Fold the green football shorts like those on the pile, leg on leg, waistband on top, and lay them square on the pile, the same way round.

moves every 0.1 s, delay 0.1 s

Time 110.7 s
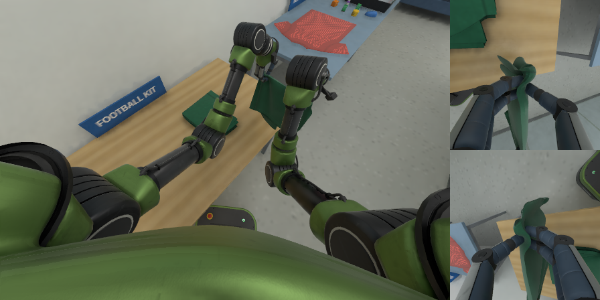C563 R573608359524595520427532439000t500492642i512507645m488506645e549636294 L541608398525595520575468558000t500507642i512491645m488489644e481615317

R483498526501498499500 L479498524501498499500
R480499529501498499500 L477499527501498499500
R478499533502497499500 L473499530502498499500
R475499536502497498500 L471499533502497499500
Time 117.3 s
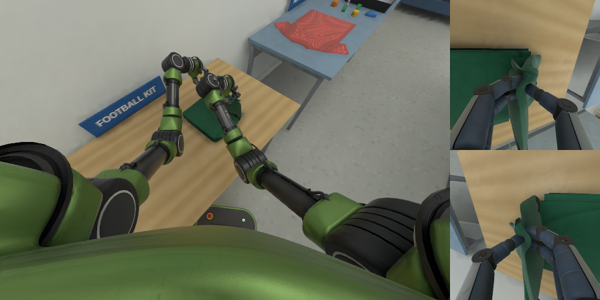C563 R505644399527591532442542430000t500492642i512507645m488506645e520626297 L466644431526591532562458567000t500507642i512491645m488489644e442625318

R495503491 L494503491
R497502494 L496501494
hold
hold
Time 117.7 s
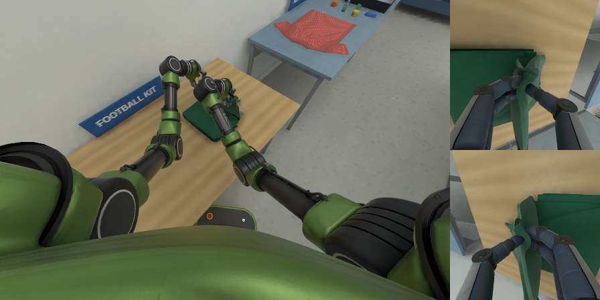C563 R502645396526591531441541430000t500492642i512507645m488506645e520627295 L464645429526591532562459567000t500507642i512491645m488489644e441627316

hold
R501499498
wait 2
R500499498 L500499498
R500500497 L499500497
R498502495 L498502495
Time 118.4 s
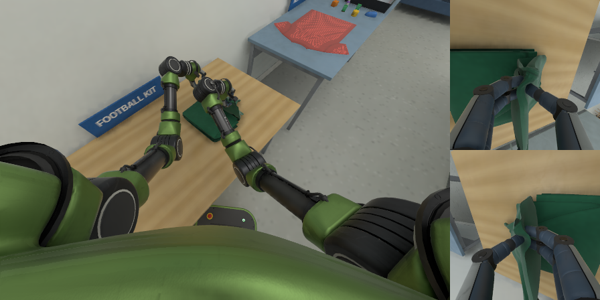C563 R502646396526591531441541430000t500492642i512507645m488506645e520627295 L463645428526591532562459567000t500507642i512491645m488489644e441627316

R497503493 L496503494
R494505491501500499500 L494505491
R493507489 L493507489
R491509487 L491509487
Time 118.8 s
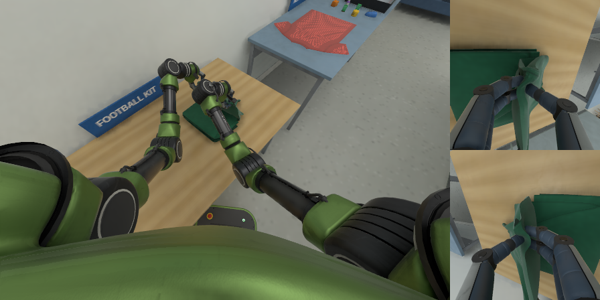C563 R500647394526591532441541430000t500492642i512507645m488506645e519628294 L462647426526591532562459567000t500507642i512491645m488489644e441628314

R489511485 L489511485500500499500
R488513483501501499500 L487513484
R486515481 L486515482
R486516481 L486515481501500499500
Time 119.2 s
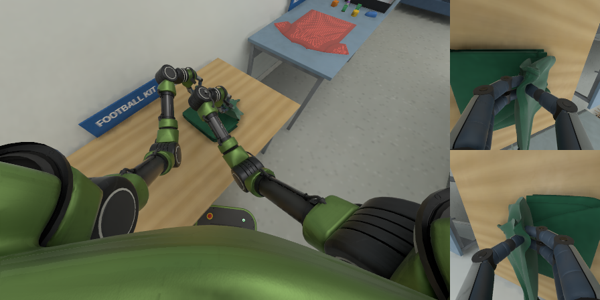C563 R496652389528590532442543431000t500492642i512507645m488506645e518630290 L458652422527591532562458567000t500507642i512491645m488489644e439633309

R486516481501500499500 L485516481
R486516481 L486515481
R486516481501500499500 L486516481
R486516481 L486516481501501499500
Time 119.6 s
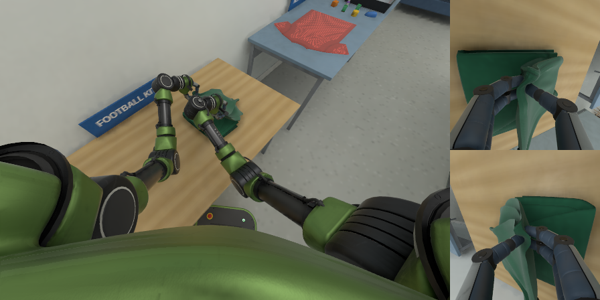C563 R492656384528590533442544431000t500492642i512507645m488506645e518632287 L454656417528590533561457566000t500507642i512491645m488489644e438636304

R486517481501500499500 L486517481
R486517481501500499500 L486517482501500499500
R486517482 L486516482501500499500
R487517482502500499500 L486517482501500499500
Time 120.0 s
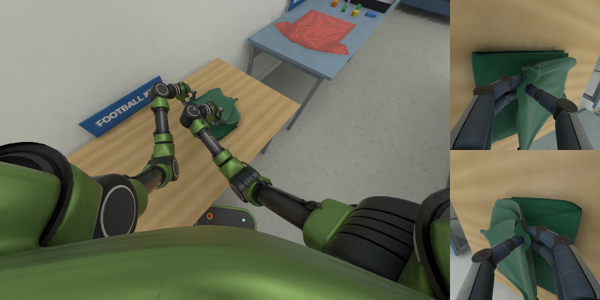C563 R487662379529589534443545432000t500492642i512507645m488506645e517634283 L449662411529590534561456566000t500507642i512491645m488489644e436640298

R487518483 L486517482501500499500
R488518483 L487517483501500499500
R489517484 L489516485501500499500
R491515486501500500500 L490515487
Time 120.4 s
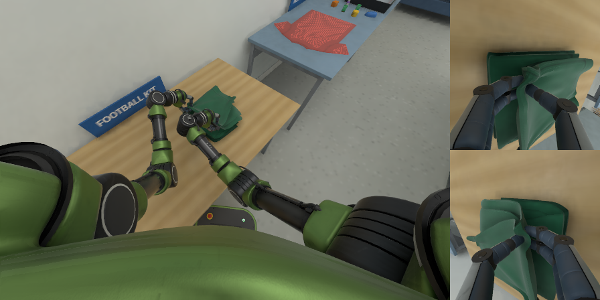C563 R483668374530588535443547432000t500492642i512507645m488506645e516635280 L445668406530589535560454565000t500507642i512491645m488489644e435643292

R492513489 L492513489
R494512491 L494511490
R495510493 L495509492
R497507494 L497507494
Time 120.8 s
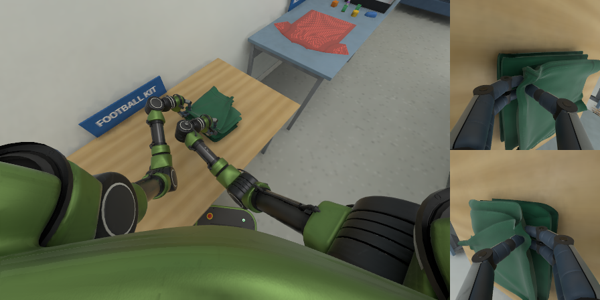C563 R480672371530588536443547433000t500492642i512507645m488506645e515636278 L442672403530589535560454565000t500507642i512490645m488489644e435645289

R498504495 L498504496
L499502497
hold
hold
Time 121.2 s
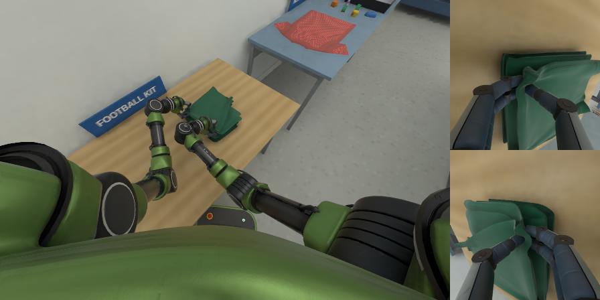C563 R480674370530588536443547433000t500492642i512507645m488506645e515636277 L441674402530589535560454565000t500507642i512490645m488489644e434645288

hold
R500500498
R499500498 L499499498
R498499497 L498498498
R497498496499500500500 L497498497501500500500
R496497495 L496497497
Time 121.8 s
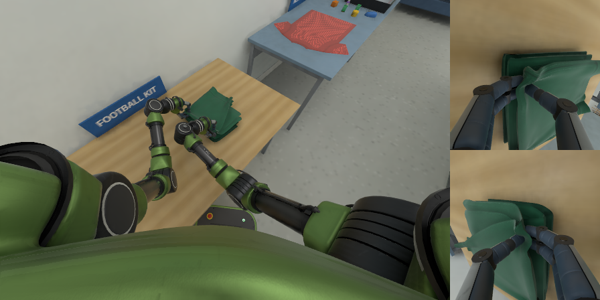C563 R479674369530588536443547433000t500492642i512507645m488506645e514636277 L441674402530589535560454565000t500507642i512490645m488489644e434645287

R494497494 L496498496
R494498494 L495498496
R494499494 L495499495
R495499494 L495499495
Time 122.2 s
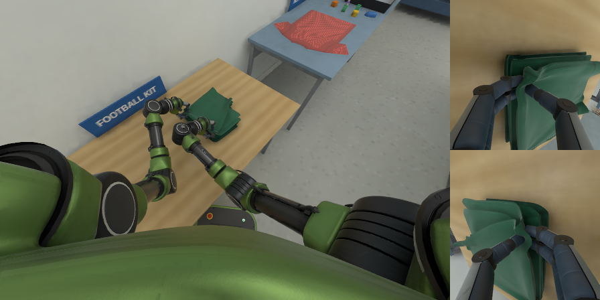C563 R477673368531588536443547432000t500492642i512507645m488506645e513636277 L439673401530588536560453565000t500507642i512490645m488489644e434646286

R495500494 L495500496
R496500495
L498500497
R499500498
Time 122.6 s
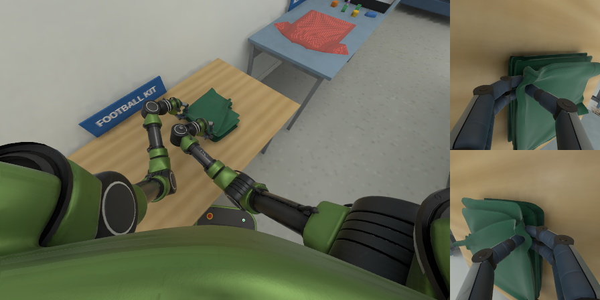C563 R475674366531588536443547432000t500492642i512507645m488506645e513635276 L438674400530588536560453565000t500507642i512490645m488489644e434646286

R500500498
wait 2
R500499498t500520488i500484491m500484491 L500499499t500481489i500517492m500515493
R500498498501500500500t500504497i500500498m500500498 Lt500498498i500502498m500501498
Rt500483502i500518501m500519501 L500498498t500519503i500484501m500485501
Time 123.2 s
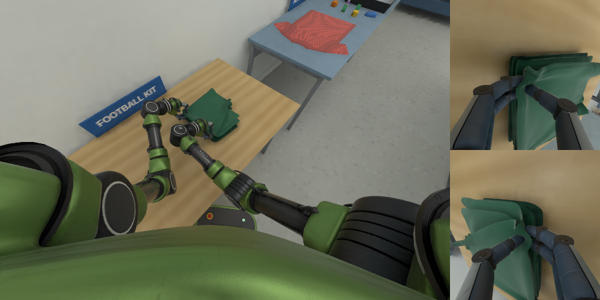C563 R475674366530588536443547432000t500492642i512507645m488506645e512635276 L437674400530588536560453565000t500507642i512490645m488489645e434646286

R500498498t500475504i500524502m500525502 L500498498t500526504i500478502m500479502
R500498498t500473503i500524501m500526501 L500498497t500527503i500478501m500479502
R500498498t500486502i500513501m500514501 L500498498t500515501i500488500m500489501
R500498497t500496500i500505500m500505500 L500498497t500504500i500496500
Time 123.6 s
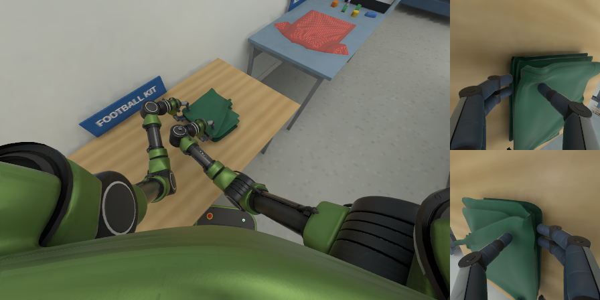C563 R475673366531588536443547433049t500466646i512532647m488532646e513636276 L437673399530588536560453565049t500534645i512468646m488468646e434646285

R499498497 L499498497
R499498497m500499500 L499497497
R498498497t500501500 L499497497
R499498497 L499497497
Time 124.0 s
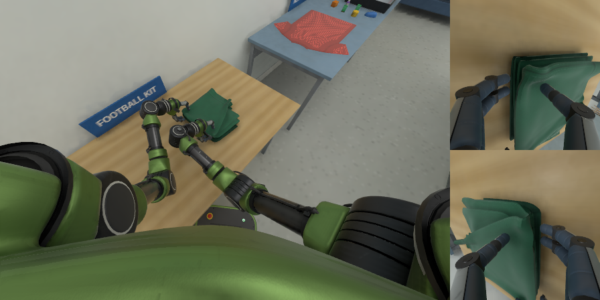C563 R474673365531588536443547433049t500466646i512532647m488533646e512636276 L437673398530588536560453565049t500534645i512468647m488468646e434646285

R499497497 L499498497
R499497496 L499497496
R499496496 L499496496
R499496496 L498495496
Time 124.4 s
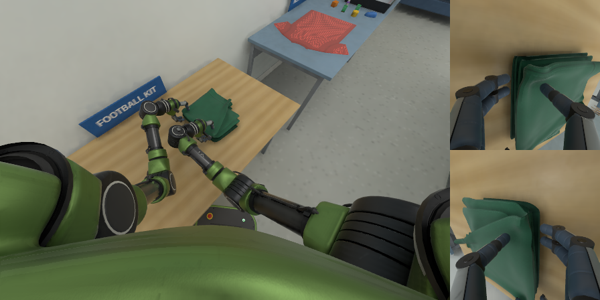C563 R474672364531588536443547433048t500467646i512532647m488532646e512636275 L436672398530588536560453565048t500533645i512468647m488468646e434646284

R499494497 L498493497
R498491496 L498491497
R498487496 L498488496
R497483495 L498484495
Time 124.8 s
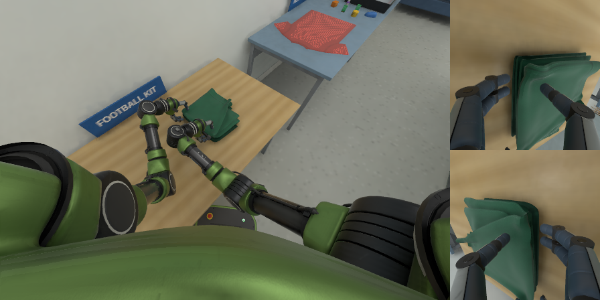C563 R473671364531588536443547433048t500467646i512532647m488532646e512636275 L435671397530588536560453565048t500533645i512468647m488468646e433646284

R497480495 L497480495
R496477494 L497476494
R496475493 L496474494
R496474493 L496473493
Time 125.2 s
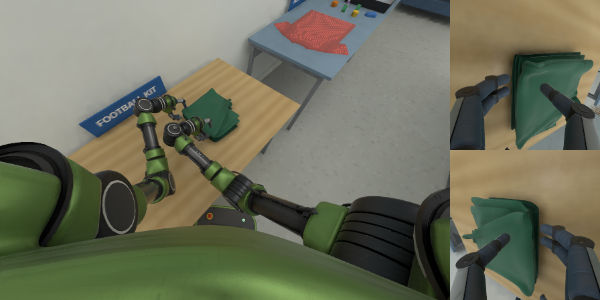C563 R472663362530588536443547433048t500467646i512532647m488532646e511635275 L434663395530588536560453565048t500533645i512468647m488468646e433646285

R496474493 L496474493
R497476493 L496476493
R497479494 L496478494
R497483495 L497482495
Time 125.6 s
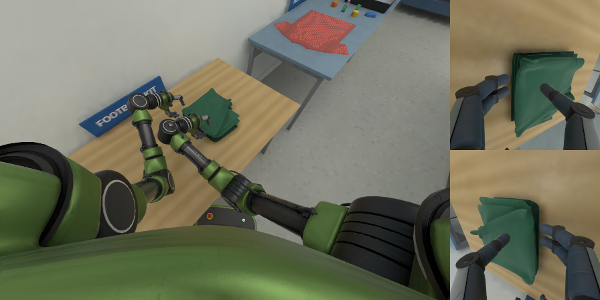C563 R470657360530588536443547433048t500467646i512532647m488532646e510634275 L433657394530588536560453565048t500533645i512468647m488468646e432646285

R498487496 L498486496
R499491497
R500495498
hold
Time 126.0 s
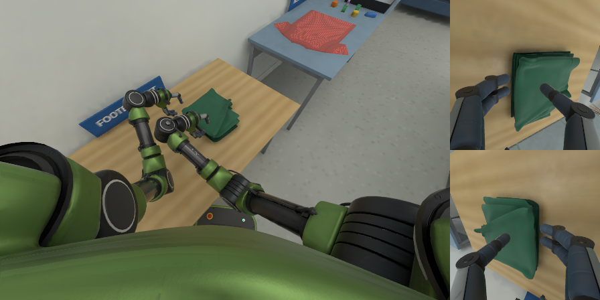C563 R470653359531588536443547433048t500467646i512532647m488532646e508634275 L432653393530588536560453565048t500533645i512468647m488468646e431645286

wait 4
R502500499 L503498499
R503500499
hold
hold
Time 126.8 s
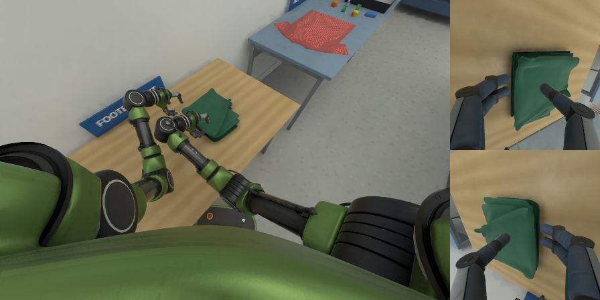C563 R470653359531588536443547433048t500467646i512532647m488532646e509634275 L432652393530588536560453565048t500533645i512468647m488468646e431645286

hold
R502499501500499500500t500502500i500498500m500499500 L501498498
R503499503t500510500i500490500m500490500 L500498497
R505499507499497501500t500512500i500488500m500488500 L500497496499501501500
R507499510499496501500t500512500i500488500m500488500 L499496496
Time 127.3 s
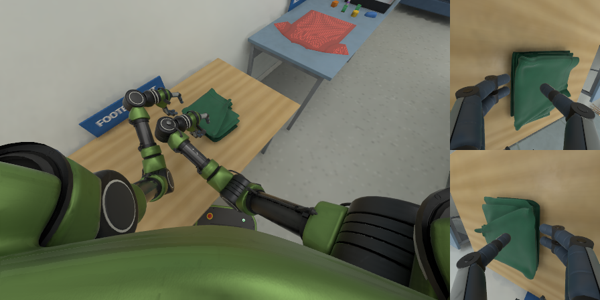C563 R470653360530588536444547432044t500469646i512530647m488530646e509634275 L432652393530588536560453565048t500533645i512468647m488468646e431645286

R509499515499495501500t500511500i500489500m500488500 L497494495499500501500
R511499520499494501500t500508497i500494498m500494498 L496493494499500501500
R513499524499492501500t500503500i500497500m500498500 L495492492498500502500
R515499528498491501500t500505498i500496499m500496499 L494491490497500502500
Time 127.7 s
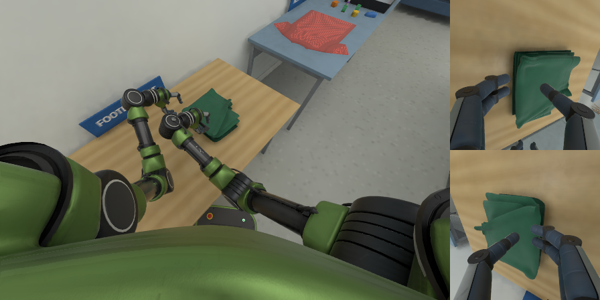C563 R472653364528589536447546429016t500484645i512517647m488516646e511634277 L431651391530589535561454565048t500533645i512468647m488468646e431645286

R518499533498489501500t500515494i500488496m500488496 L493489489497500503500
R519499537498488502500t500501500i500499500m500499500 L492488487497500503500
R521499541498486502500t500508497i500493498m500494498 L491487486497500503500
R522499543497484502500t500491504i500505503m500505503 L490487484496500503500
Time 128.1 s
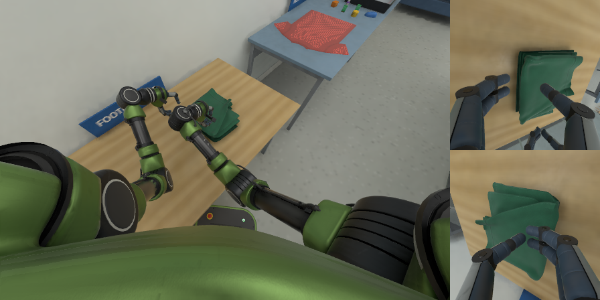C563 R477653375523590537454543422000t500493641i512509644m488509644e514634280 L429648388527591532562458566048t500533645i512468647m488468646e430645287

R522499544497483502500m500503502 L489486483496500503500
R521499545497483502500 L488486482496501503500
R520499544497483502500 L488486482496501503500
R520500543497483502500 L487486480
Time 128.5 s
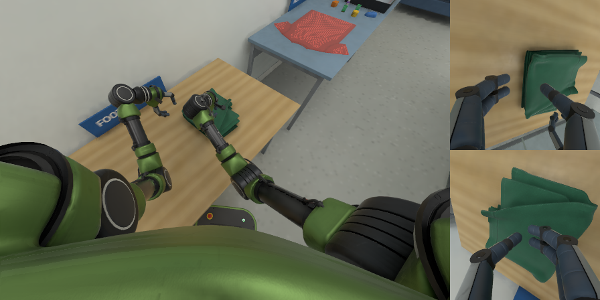C563 R484653391514592536470539413011t500485645i512514647m488513646e520632288 L425644382524593528564463568048t500533645i512468647m488468646e428644287

R519501543496484502500 L485485478498500502500
R518502543496484502500 L484485476
R517503543496484501500 L482484474
R516505542496484501500 L482485473
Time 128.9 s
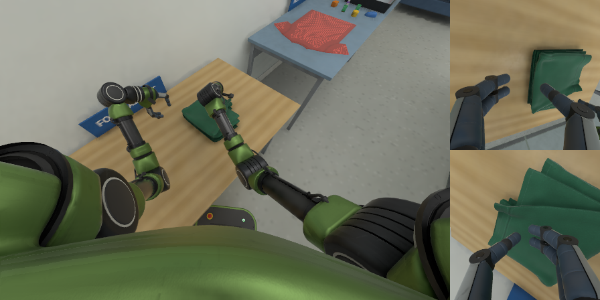C563 R489654403507594534484535408012t500485645i512514647m488514646e523629294 L420640377522594526564466568048t500533645i512468647m488468646e427644287

R514507541497484501500 L482485473
R514509538497484501500 L483487475
R512509532497485501500 L486489479
R511509526497486501500 L489491483
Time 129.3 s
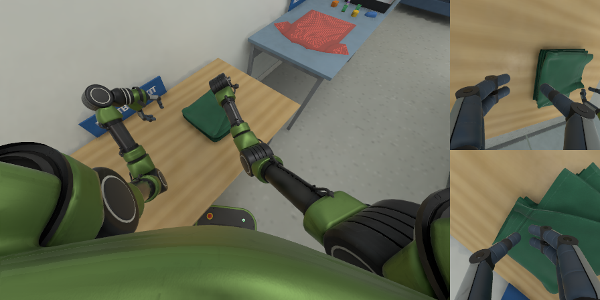C563 R493656416501595530500530405012t500485645i512514647m488514646e526622304 L415636369522594526564466568048t500533645i512468647m488468646e424645285

R509509520497488501500 L493494488
R508509515497489500500 L496495492
R507509510498492500500
R506510506499494500500 L500498497
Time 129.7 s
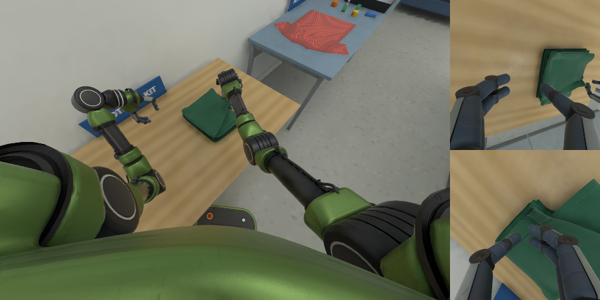C563 R496660425496597526515526405012t500485645i512514647m488514646e529614312 L411633364522594526564466568048t500533645i512468647m488468646e422645284

R504509503500496501500
R503508502500497501500
R502506501
R502505500500498500500
